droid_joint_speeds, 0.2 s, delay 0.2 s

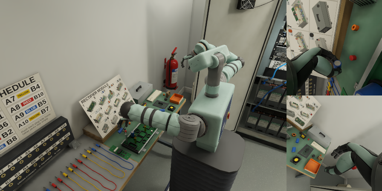R joints 134 134 -99 137 -121 103 -172, 297 -409 370, 0 0 -100, 98 -18 0, 39, tips 13 14 105, 20 64 106, 5 65 105. L joints 94 28 -116 87 71 -82 106, 544 125 54, 7 52 -85, -99 14 0, 19, tips 13 -24 104, 20 -56 105, 5 -55 105. Torso joints 322. Base. Camera -121 825 995, 46 -69 -57, -85 -53 -4

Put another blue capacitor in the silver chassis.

[0.00, 0.00, 0.00, -0.01, 0.00, 0.00, -0.02, 0.52, 0.000, 0.000, 0.000, 0.000, 0.000, 0.000, 0.000, 0.000, 0.000, -0.11, 0.61, 0.11, 0.20, -0.32, 1.76, -1.01, 0.96, 0.000, 0.000, 0.000, 0.001, 0.009, 0.001, 0.000, 0.000, 0.000, -0.002, 0.000, 0.000, 0.00]
